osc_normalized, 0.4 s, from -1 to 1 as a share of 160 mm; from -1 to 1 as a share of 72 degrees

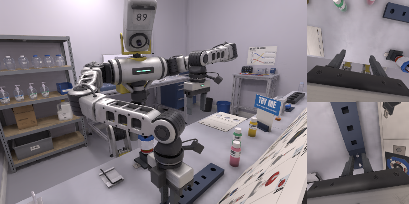R 584 -171 31, 0 0 -100, 98 17 0, 24. L 368 117 161, 0 0 -100, 12 -99 0, 72. Base. Camera 860 -354 394, -84 45 -28, 48 87 -4

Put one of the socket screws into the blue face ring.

[0.000, -0.001, -0.016, 0.000, 0.000, 0.006, 0.56, 0.000, 0.000, 0.000, 0.000, 0.000, 0.000, -0.30, 0.000, 0.000, 0.000]
